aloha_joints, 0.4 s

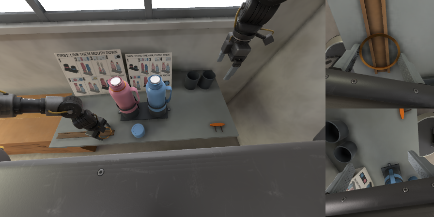R joints 131 36 -127 109 -69 27 -108, 500 -302 362, 0 0 -100, -100 7 0, 110. L joints 78 53 -124 118 -53 -26 -141, 349 354 18, 0 0 -100, 94 -34 0, 79. Torso joints 738. Base. Camera 116 -4 696, 49 -3 -87, -6 -100 0
[1.369, 0.924, -2.172, 2.067, -0.918, -0.449, -2.465, 0.72, 2.288, 0.630, -2.225, 1.908, -1.209, 0.465, -1.893, 1.00, 0.738, 0.000, 0.000, 0.000]

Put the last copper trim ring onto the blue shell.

[1.451, 0.945, -2.112, 2.174, -1.057, -0.408, -2.351, 0.63, 2.293, 0.630, -2.224, 1.907, -1.211, 0.470, -1.895, 1.00, 0.736, 0.000, 0.000, 0.000]
